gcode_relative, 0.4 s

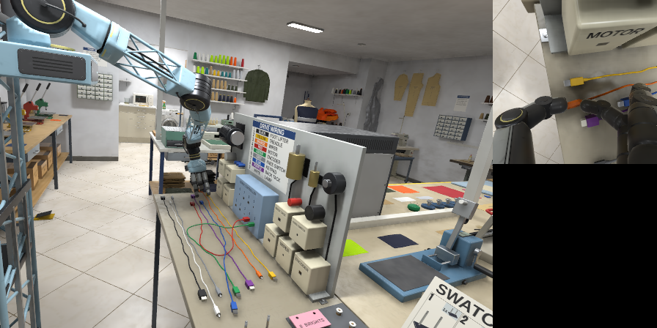R 669 435 31, 22 -19 -96, -22 -97 14, 20, tips 0 -24 158, 30 107 171, 0 19 160, -30 111 167. Base. Camera 230 -982 565, 43 87 -24, 90 -41 11

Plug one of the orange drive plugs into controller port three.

G91 G1 X0.0 Y0.2 Z3.3 A-0.9 B0.0 C0.0 S5.3
M100 (index) 0.0 -1.2 1.3
M100 (ring) 0.0 -8.8 5.8
